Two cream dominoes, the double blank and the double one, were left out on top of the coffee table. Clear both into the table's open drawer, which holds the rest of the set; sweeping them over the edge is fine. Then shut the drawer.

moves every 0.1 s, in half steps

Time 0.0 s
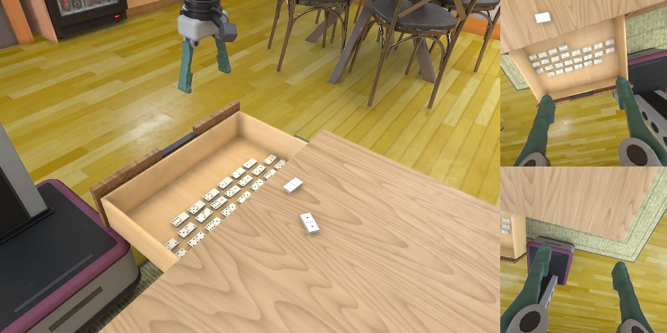C542 R419569264500600500439500421100e378530301 L479585406500600500439500421100e427536431

R504504498 L502504497500500500460
L514502497498500496460
L529498492495500492460
L553492484490500486500
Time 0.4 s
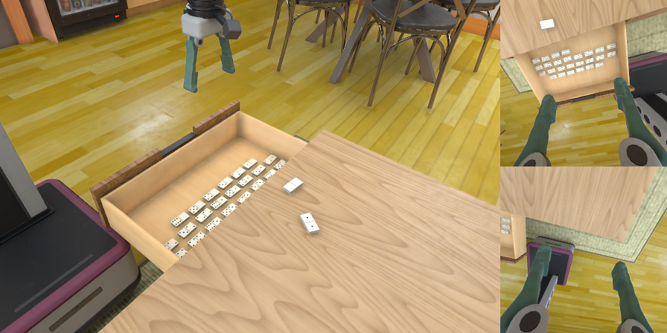C542 R419569264500600500439500421100e378530301 L483584405504600497439500421091e428535432

L576486477483500478460
L592480476480498473460
L598478473478498472460
L602478470478500472460
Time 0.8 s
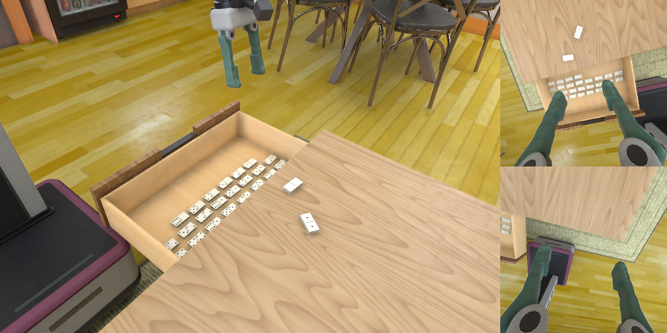C542 R419569264500600500439500421100e378530301 L500579400521597484440500420060e435531433

L602478470477500469460
L603476473477500469465
L603476473477498469500
L600476474479498470500
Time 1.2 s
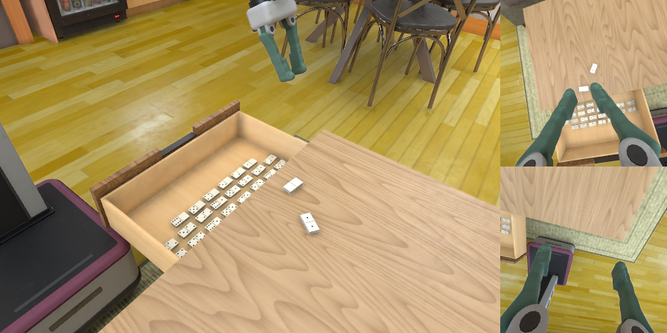C542 R419569264500600500439500421100e377530301 L524573393543584466440499420020e444527431

L596478476481498471500
L581482481483498475500
L558490487489500481500
L535496494493500488500
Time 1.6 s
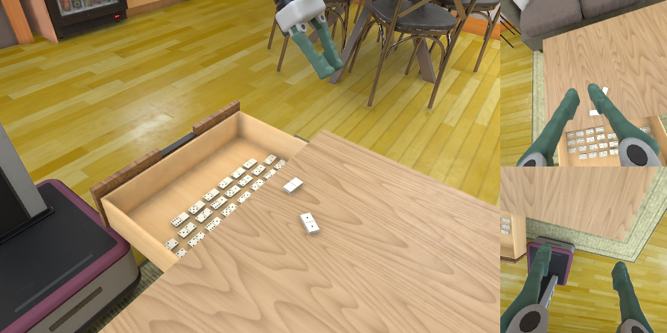C542 R419569264500600500439500421100e377530301 L538568390555572458440500420016e451524426

hold
L507504500
L507506500
hold
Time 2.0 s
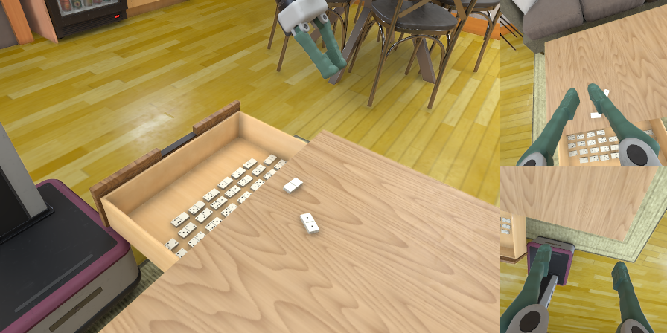C542 R419569264500600500439500421100e378530301 L539568389556571457440500420016e451524425

hold
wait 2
L508508498
L508510498
hold
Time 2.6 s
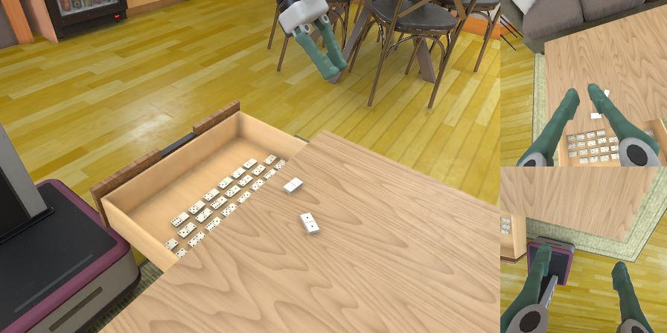C542 R419569264500600500439500421100e378530301 L540569389556571457440500420016e451524424

hold
hold
R505508496 L506508502
R505514496e489520514 L507516500e483512530
R504522498e489530514 L507524500e483522530
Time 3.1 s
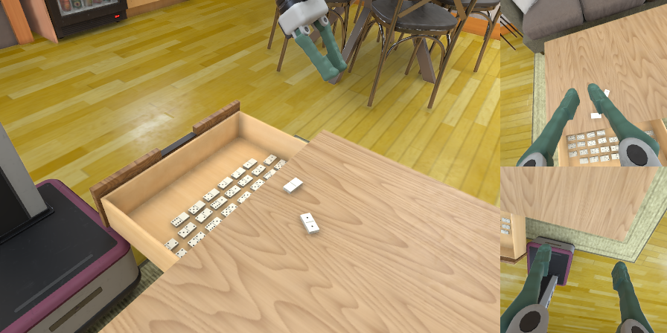C542 R419570264500600500439500421100e378531301 L540570389556571457440500420016e451525424

R504530498e489538514 L507532500e485530531
R505538496e489544514 L506538502e485536531
R505546496e489550514 L504546500e483542530
R504552498e489552514 L506552499e483544527
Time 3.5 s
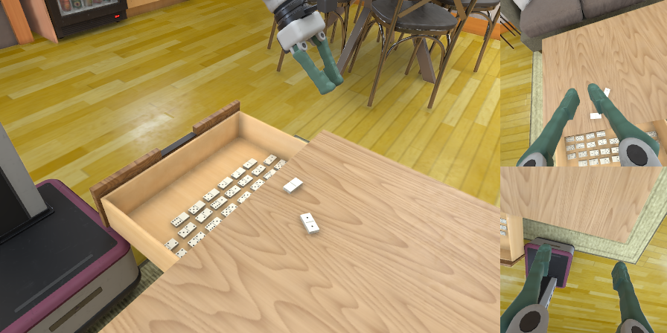C542 R419577263500600500439500421100e377538301 L540577389556571457440500420016e451532424

R504554498e488552516 L507556500e485544524
R504548498e489550514 L507550500e486542526
R504544498e489550514 L506544499e484542528
R504544498e490550512 L504544500e483542530
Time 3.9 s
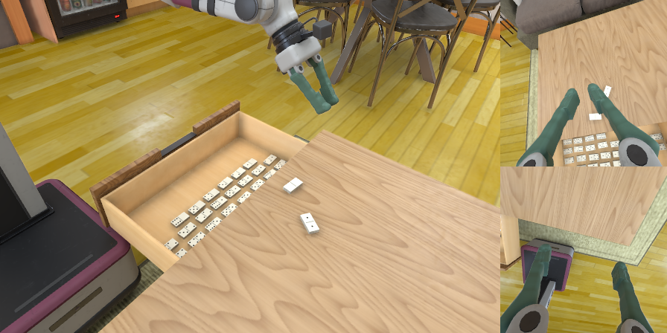C542 R419587264500600500439500421100e377547301 L540587389556571457440500420016e451541424

R504544498e490550512 L504544500e484542528
R504542498e490548512 L507542500e486542529
R504544498e490550512 L507544500e487542527
R505546496e490550512 L504548500e486544526
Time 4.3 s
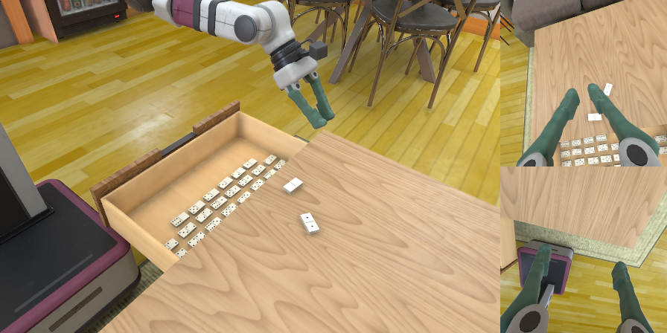C542 R419596264500600500439500421100e377556302 L540596389556571457440500420016e451550424

R505544496e490550512 L504546500e486542526
R504542498e491548511 L506542499e487542527
R504544498e490550512 L507544500e487542527
R504546498e490550512 L506546502e487542527
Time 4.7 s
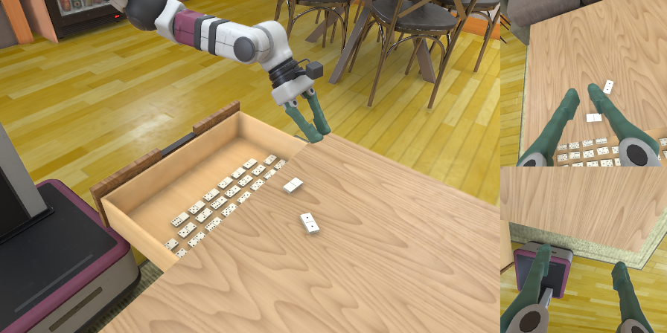C542 R419605264500600500439500421100e377565302 L540605389556571457440500420016e451559424

R504546498e490550512 L504546500e486542526
R504544498e491548511 L504544500e486542526
R504544498e491548511 L506546499e487542525
R504542498e491548511 L506544499e488542526
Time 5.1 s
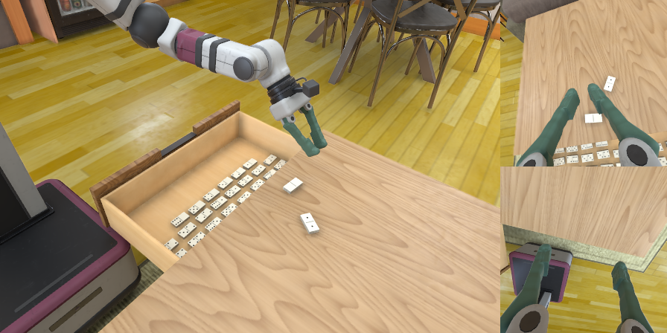C542 R419613264500600500439500421100e377574302 L540613389556571457440500420016e451568424

R504544498e491550511 L506544499e488542526
R504548498e491550511 L504548500e487542525
R504546498e491548511 L504546500e487542525
R503542499e491548511 L504544500e488540526
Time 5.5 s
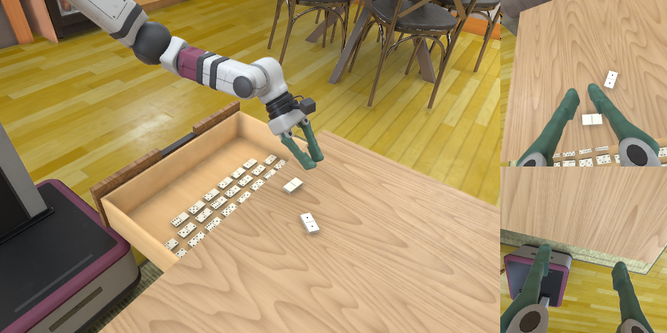C542 R419624263500600500439500421100e377584302 L540624389556571457440500420016e451578424

R503542499e491548511 L504544500e488540526
R502544497e492548509 L504544500e489540524
R502544497e492548509 L504544500e489540524
R504544498e492548509 L504544500e489540524
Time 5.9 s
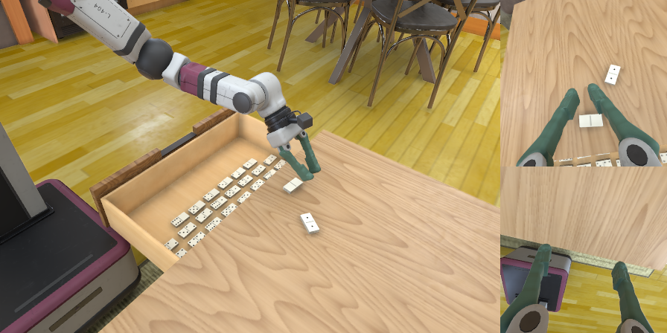C542 R419631264500600500439500421100e377593302 L540631389556571457440500420016e451587425

R504542498e494546510 L504542500e489540524
R504536498e495546508 L504538500e488538526
R504530498e495542508 L504530500e490536527
R501522498e495532508 L504522500e491524525
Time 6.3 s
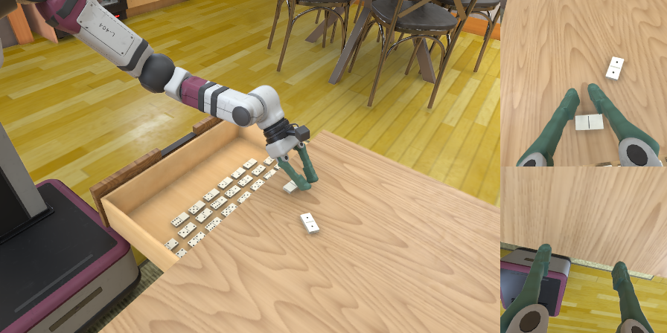C542 R419640264500600500439500421100e377601302 L540640389556571457440500420016e451595426

R501512498 L504514500
hold
hold
hold
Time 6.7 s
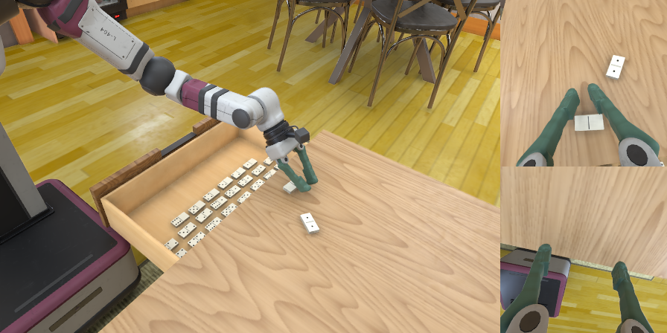C542 R419640264500600500439500421100e377602302 L540641389556571457440500420016e451596426

R504506498 L504518500
L502530504
L500532507
L495526511
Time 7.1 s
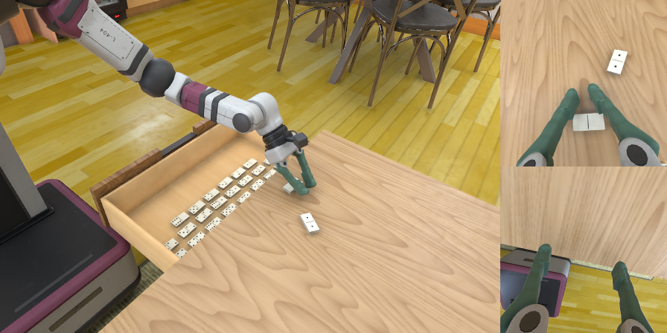C542 R419641264500600500439500421100e377602302 L539645390556571457440500420016e450597425

L483516520
L468508532
L457504537
L451504540
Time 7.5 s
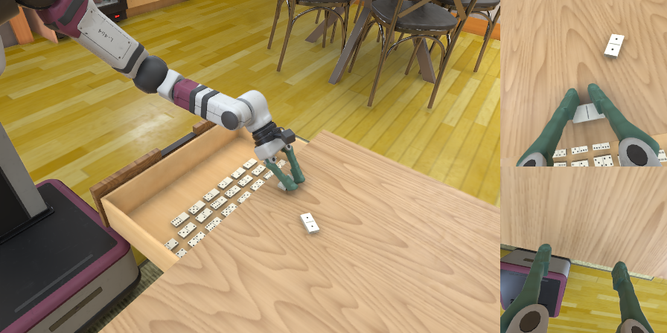C542 R419641264500600500439500421100e377602302 L532646396557571458440500420016e443598433

L453504536
L459504531
L469500526
L479494518
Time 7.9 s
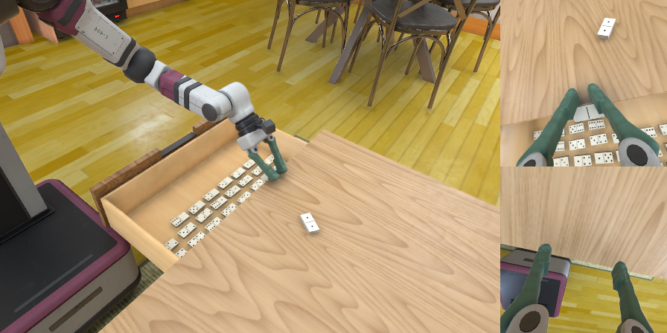C542 R419641264500600500439500421100e377602302 L522645404557571458440500420016e435598444

L497488501500498500500
L516486482500496500500
L536492462500494500500
L549502446502490501500
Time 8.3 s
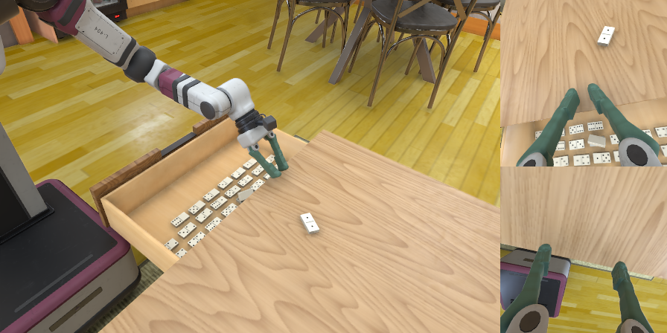C542 R419641264500600500439500421100e377602302 L525642400558571459442500419016e437598441

L559506433502488501500
L566506426500488500500
L567506424500486500500
L567506424500486500500
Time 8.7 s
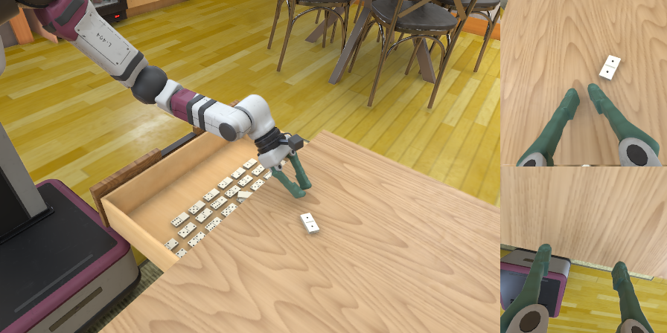C542 R419641264500600500439500421100e377602302 L538642384561571464450500414016e447600420

L565506428501488498500
L562506433501488498500
L552508448500490500500
L537508464500494500500
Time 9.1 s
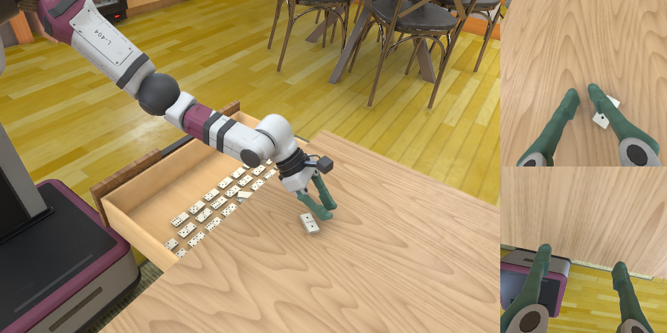C542 R419641263500600500439500421100e377602302 L550642370563571469457500410016e458592399

L521508482
hold
hold
hold
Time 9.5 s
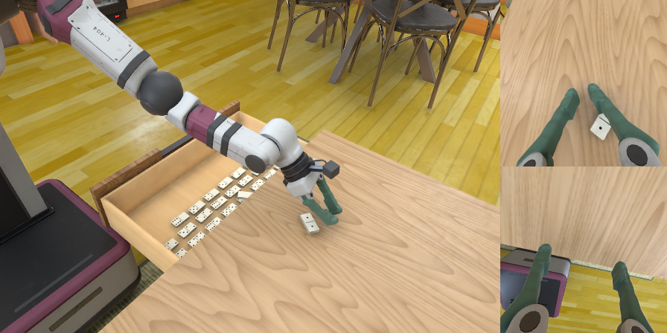C542 R419641264500600500439500421100e377602302 L551642368564571470458500409016e460590396

L506524499
L499536497501498498500
L485528486
L470514476500500500500
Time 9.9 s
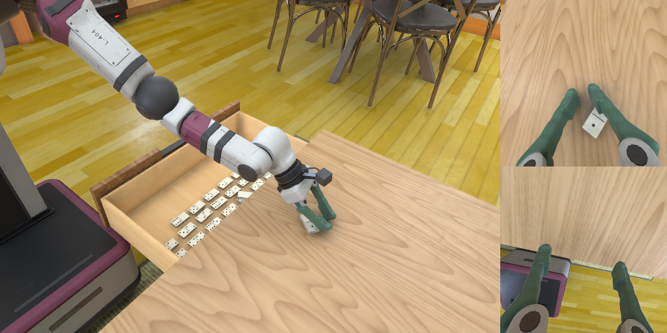C542 R419641263500600500439500421100e377602302 L548646367565571471458501409016e457592395

L458506480
L449504487
L443504499
L438504512
